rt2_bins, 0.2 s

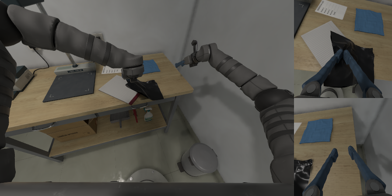R 802 -248 123, 69 28 -67, 37 -93 0, 36. L 615 100 130, 63 18 -75, 27 -96 0, 2. Camera 99 0 525, 67 0 -74, 0 -100 0

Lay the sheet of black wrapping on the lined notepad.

0 128 128 128 128 128 128 181 132 160 122 127 127 107 245
